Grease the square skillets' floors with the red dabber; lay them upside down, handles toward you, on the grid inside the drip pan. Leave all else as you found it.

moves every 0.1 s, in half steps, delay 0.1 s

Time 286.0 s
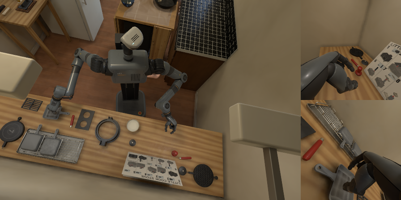C568 R331810345466594504469492405027t517516624i526576625m506544575r487540567e381756451 L569786299480570432404499527014t517475624i525432625m506456575r487460567e598768415

hold
R501500499
R525514491
R559532482
R563542481
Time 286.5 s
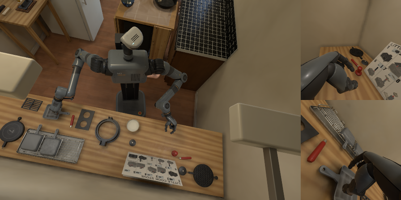C568 R335813344466594504469493405030t517514624i526578625m506544575r487540567e382757450 L569786299480570432404499527014t517475624i525432625m506456575r487460567e598768415

R545548485
R523544491
R506538497
R499532501
R499530501
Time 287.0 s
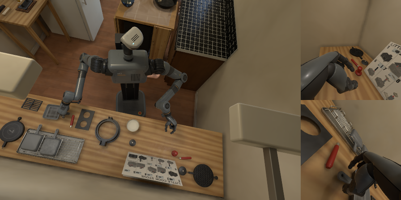C568 R343825341466594504469493405030t517514624i526578625m506544575r487540567e388767448 L569786299480570432404499527014t517475624i525432625m506456575r487460567e598768415

R497518500
hold
R500502500
hold
hold
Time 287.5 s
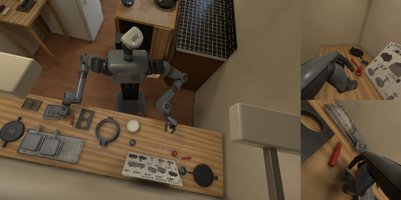C568 R343828341466594504469493405030t517514624i526578625m506544575r487540567e389769447 L569786299480570432404499527014t517475624i525432625m506456575r487460567e598768415

hold
Rt500505500i500496500
R500502500t500506500
Ri500496500
Rt500504500i500496500
Rt500504500i500496500
Rt500504500i500496500
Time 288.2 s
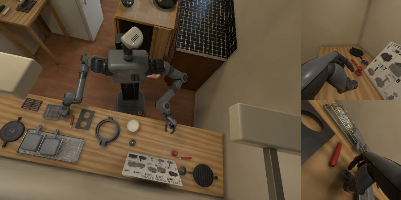C568 R343828341466594504469493405022t517520624i526573625m506544575r487540567e389769447 L569786299480570432404499527014t517475624i525432625m506456575r487460567e598768415

Rt500504500i500496500
Rt500504500i500496500
Rt500504500i500496500
Rt500499500i500496500
Ri500496500
